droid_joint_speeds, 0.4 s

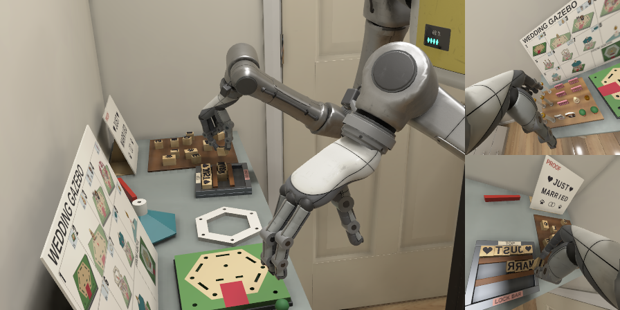R joints -3 12 17 124 -6 -105 38, 393 -490 81, -12 14 -98, 54 -82 -18, 10, tips 16 32 134, 17 67 135, 7 49 68, -11 46 60. L joints 30 44 -39 134 25 -99 62, 552 200 218, 0 0 -100, -100 0 0, 104, tips 9 10 133, 25 -112 135, 6 -113 135, -11 -113 131. Torso joints 811. Base. Camera 866 688 596, -36 -84 -39, -91 41 -5

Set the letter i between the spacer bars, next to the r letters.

[-0.28, 0.09, -0.43, 0.24, 0.24, 0.61, -0.57, 1.00, 0.000, 0.000, 0.000, 0.000, 0.000, 0.000, 0.000, 0.000, 0.000, 0.000, 0.000, 0.000, 0.00, 0.00, 0.00, 0.00, 0.00, 0.00, 0.00, 0.00, 0.000, 0.000, 0.000, 0.000, 0.000, 0.000, 0.000, 0.000, 0.000, 0.000, 0.000, 0.000, 0.000, 0.000, 0.000, 0.000]
